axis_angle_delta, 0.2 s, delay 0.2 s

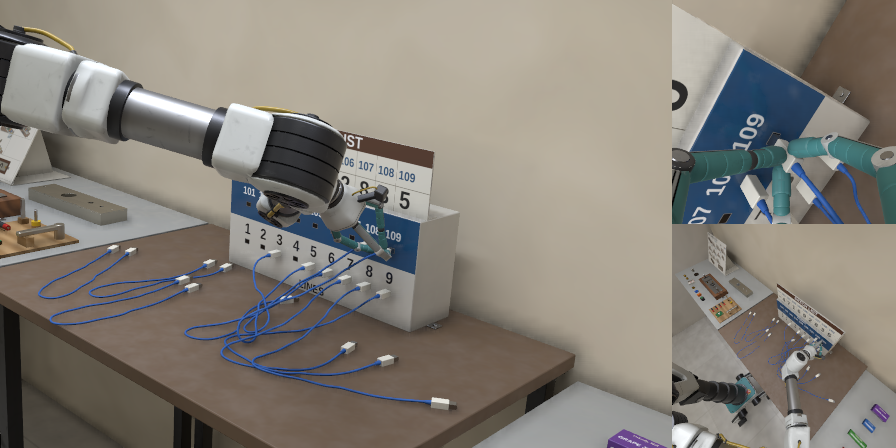R 708 -288 159, 78 2 -62, -62 -2 -78, 5, tips 0 -4 196, 11 4 198, -10 4 198. Base. Camera -512 -1253 646, 72 64 -28, 68 -73 7

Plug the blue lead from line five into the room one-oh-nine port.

position: 1.8 -0.1 0.3; rotation: -0.48 -0.87 0.06 0.7; gripper: 2.2; thumb: 0.0 0.2 0.0; index: -3.5 -0.7 -1.6; middle: 3.6 -0.7 -1.7
base: 0.0 0.0 0.0
